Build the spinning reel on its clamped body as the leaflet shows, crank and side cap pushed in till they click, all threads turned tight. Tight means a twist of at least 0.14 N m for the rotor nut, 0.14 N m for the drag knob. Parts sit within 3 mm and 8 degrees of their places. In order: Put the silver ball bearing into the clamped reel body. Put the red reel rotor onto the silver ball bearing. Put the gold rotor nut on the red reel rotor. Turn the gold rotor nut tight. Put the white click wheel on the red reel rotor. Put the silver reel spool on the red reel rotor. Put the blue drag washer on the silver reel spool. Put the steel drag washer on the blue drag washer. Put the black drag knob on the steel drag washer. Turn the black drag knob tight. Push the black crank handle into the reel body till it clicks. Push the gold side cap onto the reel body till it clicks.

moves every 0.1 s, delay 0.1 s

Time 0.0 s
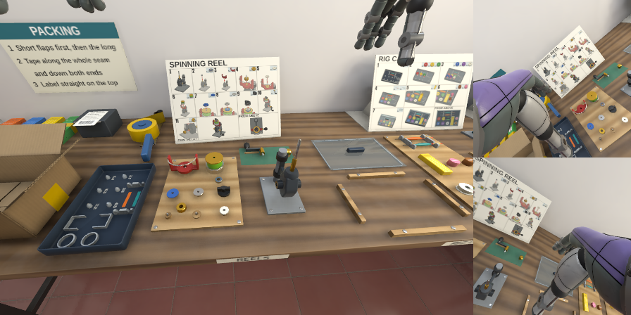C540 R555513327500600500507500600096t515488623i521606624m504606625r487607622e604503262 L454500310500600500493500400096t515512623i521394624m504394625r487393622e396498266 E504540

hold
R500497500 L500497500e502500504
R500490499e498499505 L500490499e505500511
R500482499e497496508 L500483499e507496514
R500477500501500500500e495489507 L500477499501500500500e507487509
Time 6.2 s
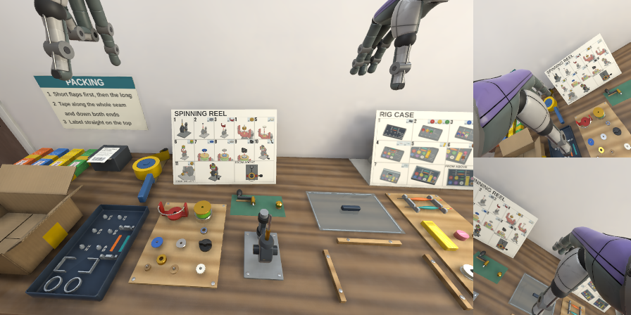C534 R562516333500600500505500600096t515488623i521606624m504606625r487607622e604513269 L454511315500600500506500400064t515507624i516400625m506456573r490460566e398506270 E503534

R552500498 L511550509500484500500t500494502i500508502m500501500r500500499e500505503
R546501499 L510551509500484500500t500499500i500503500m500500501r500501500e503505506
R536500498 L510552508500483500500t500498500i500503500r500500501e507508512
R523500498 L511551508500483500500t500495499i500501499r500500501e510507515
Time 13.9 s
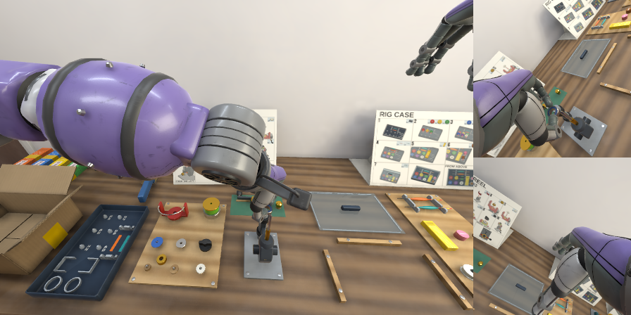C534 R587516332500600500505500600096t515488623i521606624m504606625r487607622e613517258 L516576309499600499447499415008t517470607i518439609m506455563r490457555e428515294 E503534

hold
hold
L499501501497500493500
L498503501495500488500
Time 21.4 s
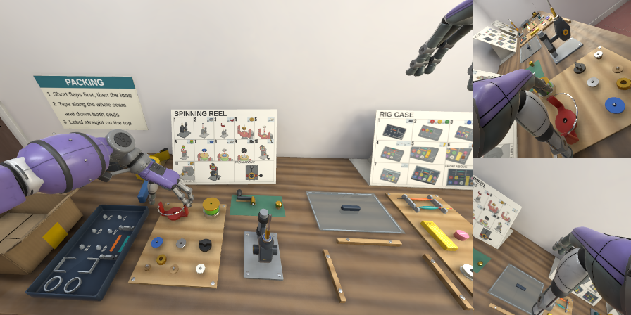C534 R587516332500600500505500600096t515488623i521606624m504606625r487607622e613517258 L449612346502600500400502504096t515512623i524394624m507394625r490460566e404549283 E503534

L500506500
hold
L500500500
Lt500492501i500503501m500503500
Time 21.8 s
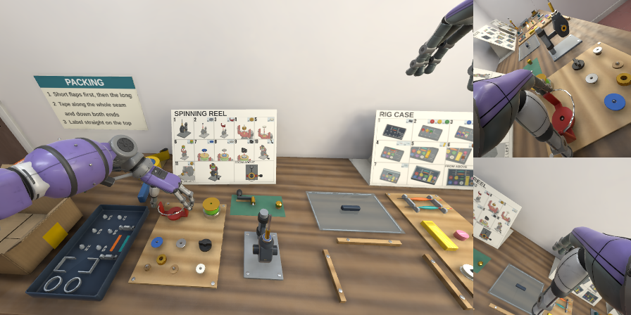C534 R587516332500600500505500600096t515488623i521606624m504606625r487607622e613517258 L449615347502600500400502504096t515512623i524394624m507394625r490460566e404551283 E503534

Lt500487501i500508501m500508500
Lt500485501i500511501m500512500
Lt500494500i500512500m500512500
Lt500497501i500499500m500499500
Lt500492501i500500501m500500501r500500499
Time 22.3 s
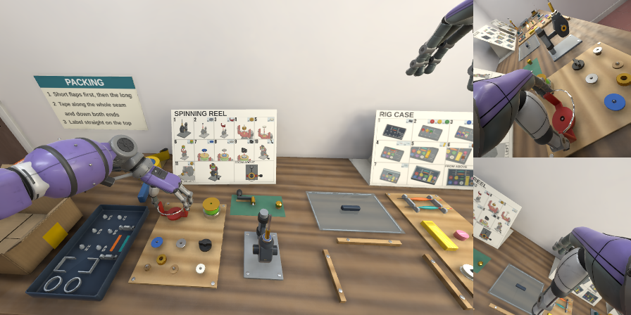C534 R587516332500600500505500600096t515488623i521606624m504606625r487607622e613517258 L449615347502600500400502504084t515502624i524403625m507402625r490460566e404551283 E503534

Lt500486502i499501502m500501501r500500497
Lt500487501i499506501m500505500
Li499508502m500507500r500500497
Lr500500497
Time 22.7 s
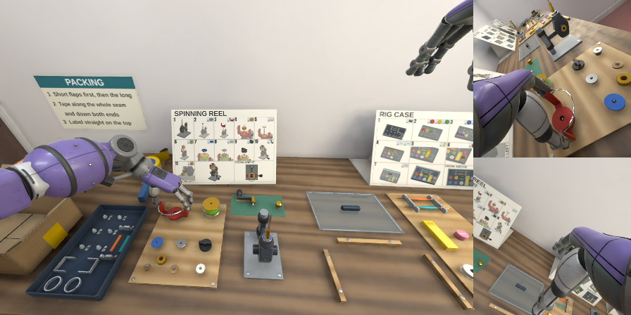C534 R587516332500600500505500600096t515488623i521606624m504606625r487607622e613517258 L449615347502600500400502504085t515500625i524399626m507400626r490460563e404551283 E503534

Li500507501m500506500
Lr500500497
hold
L500499500t501487501i499505501m500505500r500499497
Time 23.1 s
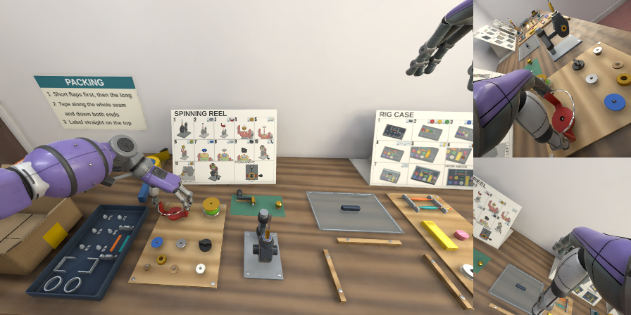C534 R587516332500600500505500600096t515488623i521606624m504606625r487607622e613517258 L449615347502600500400502504084t515501625i524402626m507402625r490460560e404551283 E503534

L500494500
L500486500
L504476498r500499498e494486498
L509468494e492482497
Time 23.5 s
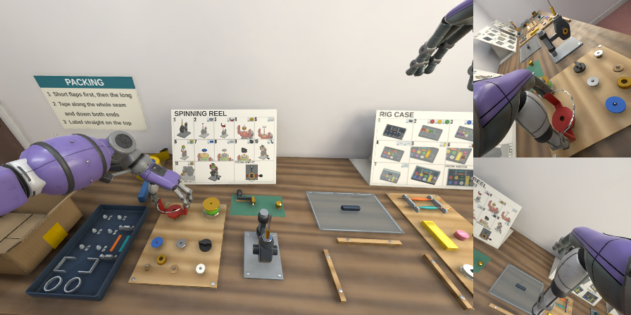C534 R587516332500600500505500600096t515488623i521606624m504606625r487607622e613517258 L449611346502600500400502504084t515500625i523401625m507402625r490459557e404549283 E503534

L517463490e492482496
L524460487e493482496
L527459485e495482497
L527460485e497483498
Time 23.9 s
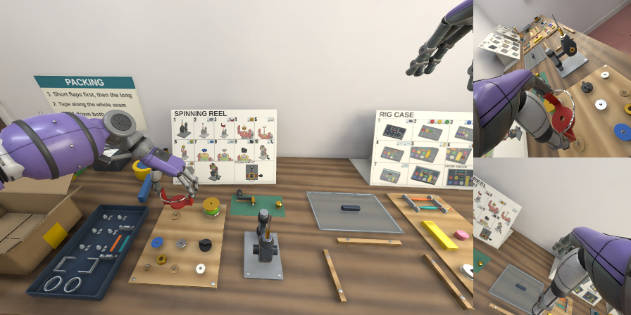C534 R587516332500600500505500600096t515488623i521606624m504606625r487607622e613517258 L459592341502600501400502504084t515500625i523401625m507401625r490458556e400540281 E503534

L527458485e501482502
L528459485e503482503
L529460485e505482504
L530463483e506484504
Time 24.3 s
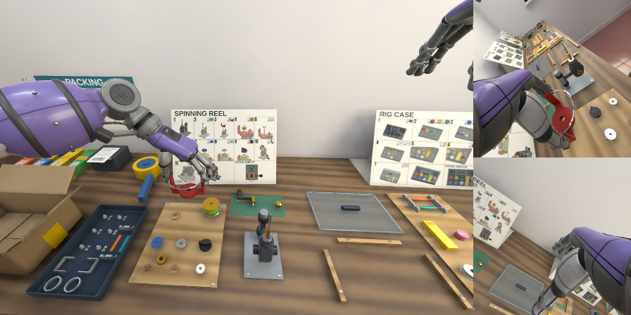C534 R587516332500600500505500600096t515488623i521606624m504606625r487607622e613517258 L469576335502600501400502504084t515500625i523401625m507401625r490458556e400533281 E503534

L533467481e509484506
L538473479e511485507
L540483478499500500500e514487509
L544489476e516489510
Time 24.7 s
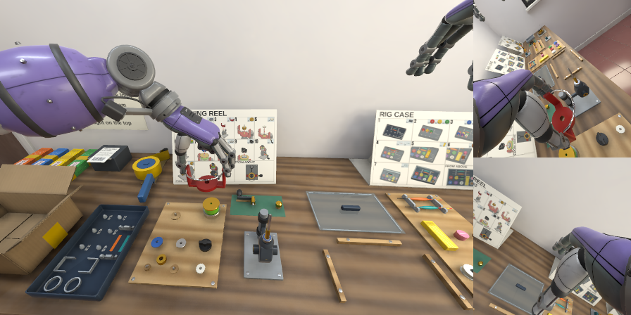C534 R587516332500600500505500600096t515488623i521606624m504606625r487607622e613517258 L485563327502600500400502504084t515500625i523401625m507401625r490458556e404526283 E503534

L544497476e518492511
L544500475e520493512
L544502475e523492512
L541502477e523492511
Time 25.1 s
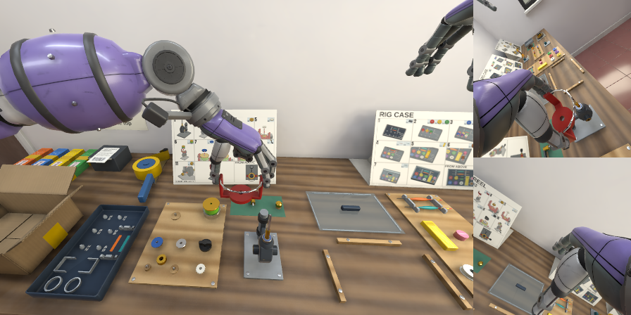C534 R587516332500600500505500600096t515488623i521606624m504606625r487607622e613517258 L507562315502600500400502504084t515500625i523401625m507401625r490458556e414521290 E503534

L532503482e521493509
L521503489
L511502494
hold
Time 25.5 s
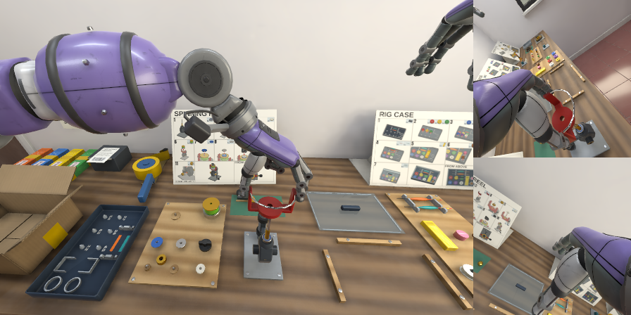C534 R587516332500600500505500600096t515488623i521606624m504606625r487607622e613517258 L517563309502600500400502504084t515500625i523401625m507401625r490458556e421519292 E503534

hold
hold
L499503499500500499500
L499508499t500488500i500507501m499505500r500499500
